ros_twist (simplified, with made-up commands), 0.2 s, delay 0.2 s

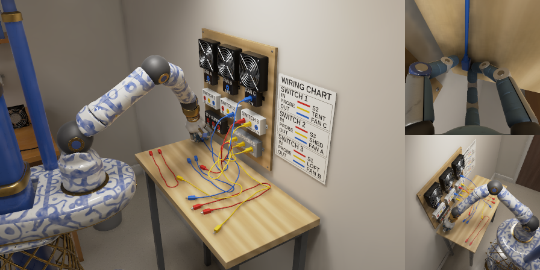R 556 339 16, 23 38 -90, -93 35 -9, 17, tips 0 -34 147, 6 4 146, -8 4 147. Base. Camera 179 -1123 771, 23 87 -44, 96 -28 -4

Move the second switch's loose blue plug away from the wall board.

twist: {linear: {x: 0.003, y: -0.004, z: -0.007}, angular: {x: 0.00, y: 0.00, z: 0.00}}
gripper: {position: 0.009}
thumb: {thumb_x: 0.000, thumb_y: 0.021, thumb_z: 0.004}
index: {index_x: -0.031, index_y: -0.016, index_z: -0.013}
middle: {middle_x: 0.016, middle_y: -0.011, middle_z: 0.004}
cmd_vel: {linear: {x: 0.000, y: 0.000}, angular: {z: 0.00}}
